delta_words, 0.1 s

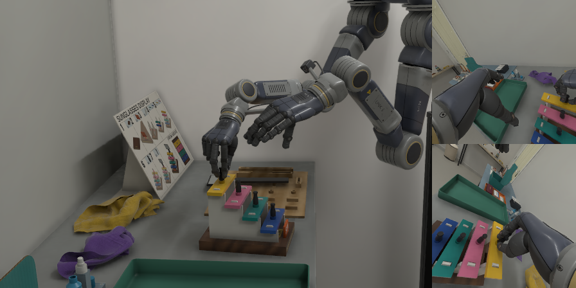R -4 456 1434, -13 97 -21, -41 -25 -88, 7, tips 14 32 124, 23 51 126, 6 56 125, -10 43 56, -22 42 50. L 103 338 1288, -48 87 10, 74 34 58, 96, tips 15 12 123, 21 -106 124, 4 -106 125, -13 -107 122, -28 -104 102. Base. Camera 1438, -1 26 97, 100 4 0

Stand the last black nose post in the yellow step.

R right 0 open 7t500496500i500509500m500507500r500500501l501499500 L right 0 B500500500
